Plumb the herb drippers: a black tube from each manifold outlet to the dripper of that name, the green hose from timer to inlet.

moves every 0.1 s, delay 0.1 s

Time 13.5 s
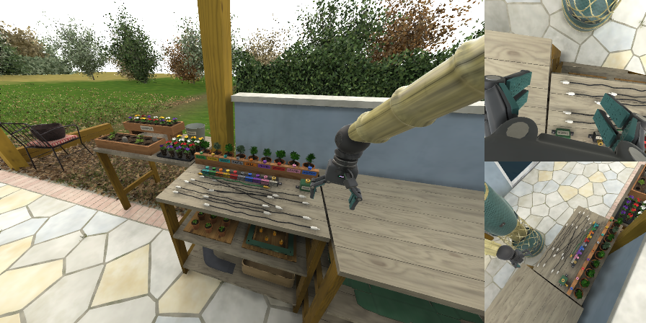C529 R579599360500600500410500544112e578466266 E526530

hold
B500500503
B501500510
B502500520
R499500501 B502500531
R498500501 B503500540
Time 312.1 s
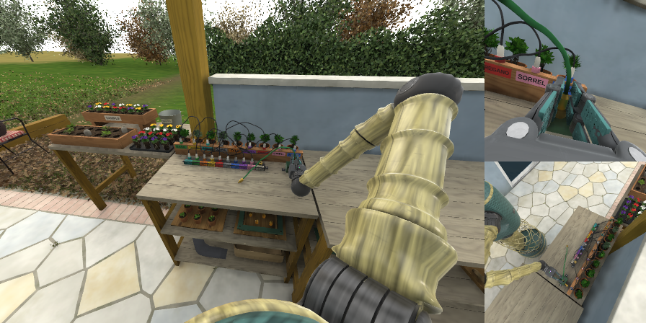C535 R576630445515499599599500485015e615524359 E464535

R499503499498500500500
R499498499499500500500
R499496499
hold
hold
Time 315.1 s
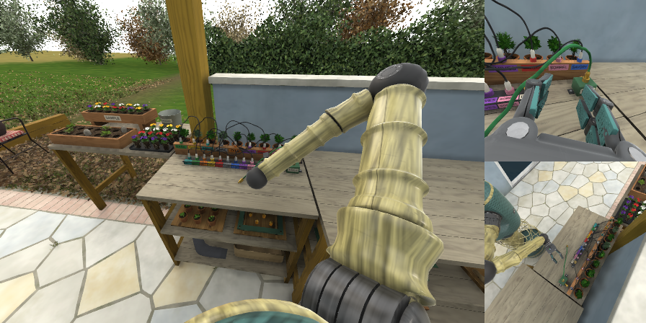C535 R536623420548536580582514444056e597521369 E464535

R461507497491512508500
R461506497491512508500
R461506496491512508500
R461507496491511508500
R461507497491512509500
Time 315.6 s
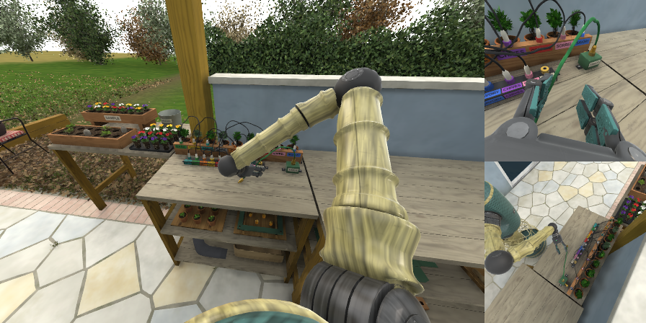C535 R516626418557555561566514426056e582523377 E464535

R461507497491512509500
R461507496491512508500
R464508496492512508500
R476513500492512509500
R489516503492511508500
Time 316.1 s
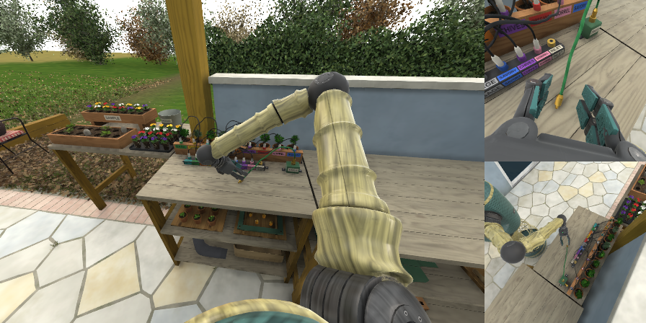C535 R496631416559572537544509411056e565527383 E464535

R498511503495507505500
R500504501
hold
hold
hold
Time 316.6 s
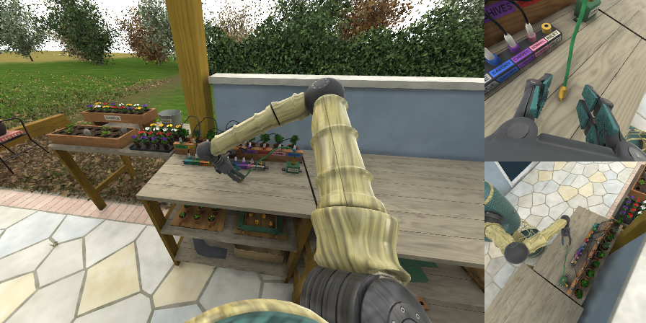C535 R494635417557577527536506407056e564531385 E464535

hold
R501500500
R501500500
hold
hold
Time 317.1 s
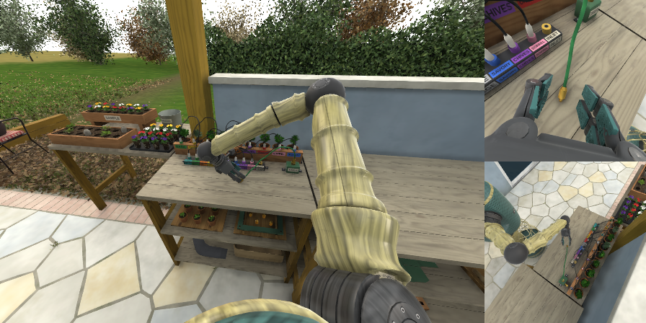C535 R494635417557577527536506407056e564531385 E464535

R506506502501495504470
R511512503503491507500
R514515505503493506500
R512516506502496503500
R507513505501498501500
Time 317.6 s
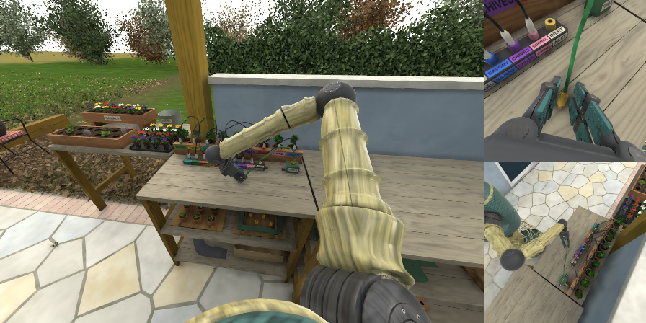C535 R499640419548580535544512411026e572533384 E464535

R505508503
R503504501
hold
hold
R500499500500500500474
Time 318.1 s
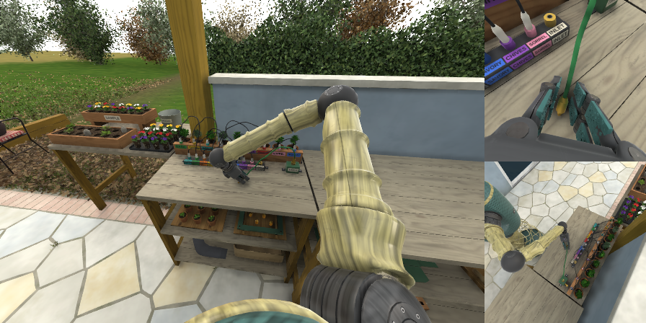C535 R501644421547581536545513412026e575536384 E464535

R500499500
hold
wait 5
R499499499
hold
R499499499
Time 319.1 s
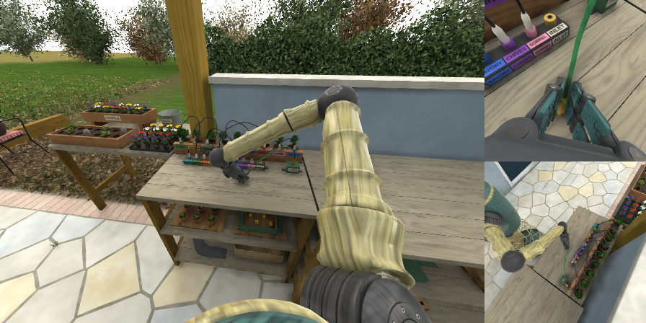C535 R501644421547581536545513412015e575535384 E464535

hold
hold
R500486500502497498500
R501473501504494496500
R503473502507492493500
R505479503510490491500
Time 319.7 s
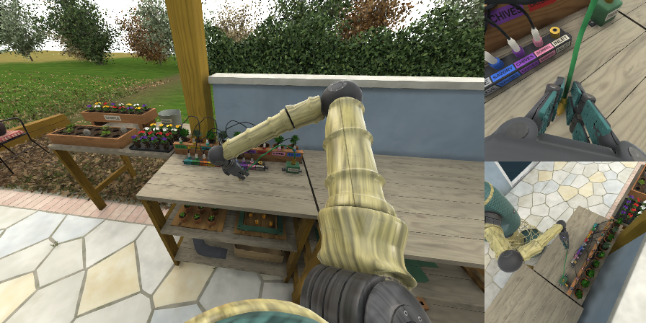C535 R501636421548577542551515415015e576532382 E464535

R508483506511489490500
R511486507511488490500
R513487509511488490500
R515489510510489490500
R516491510510489491500
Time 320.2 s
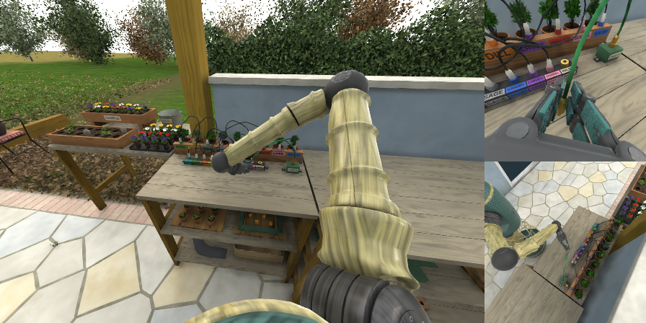C535 R507628425548557566571519432015e576525379 E464535

R516492510511488491500
R516492510511488490500
R516492510511489490500
R515492512511489491500
R514494513510488490500
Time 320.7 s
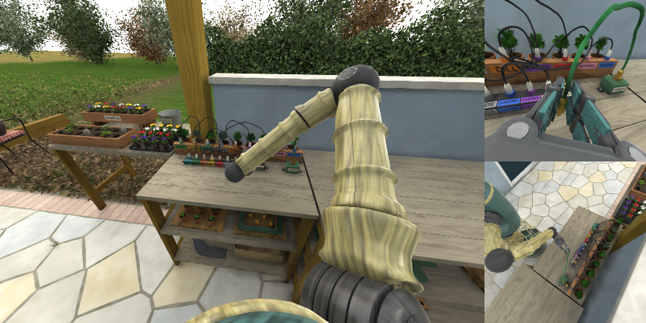C535 R517624432538531587588515456015e581521376 E464535

R512495514510488490500
R510496515511489491500
R509497516511489491500
R508498518510489491500
R507499523508490492500
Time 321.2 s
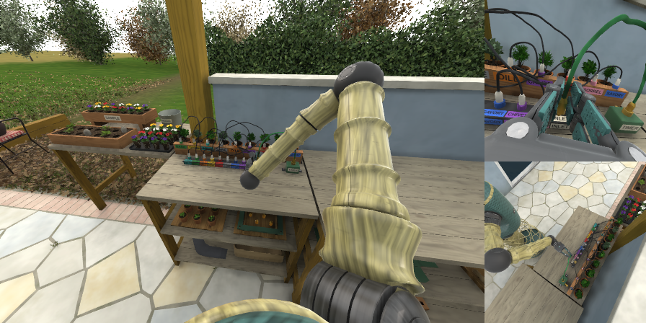C535 R523622440523509597597506476015e580520375 E464535

R506500527506493494500
R504501521504496497500
R502500511e496500501
R501499503e497498499
Re499499499
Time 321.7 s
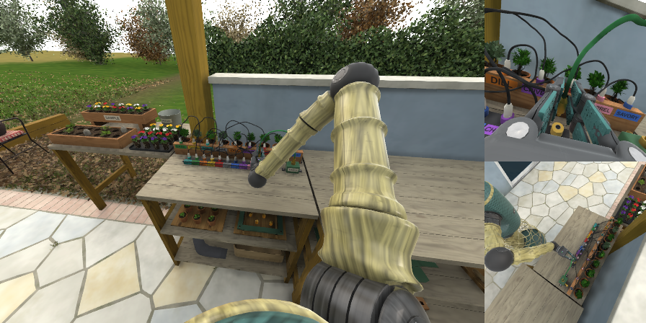C535 R525622451514500599599500486015e578520376 E464535

hold
hold
R503514500497500500500
R507525500495500500500
R506521503
